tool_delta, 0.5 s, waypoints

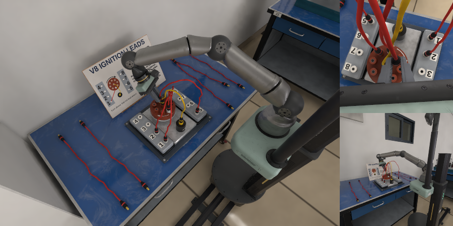R -54 759 608, 49 85 -21, -40 0 -92, 15. Base. Camera 1768, 0 82 57, 100 0 0

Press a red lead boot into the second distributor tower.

R485505551501505499485 B500500500
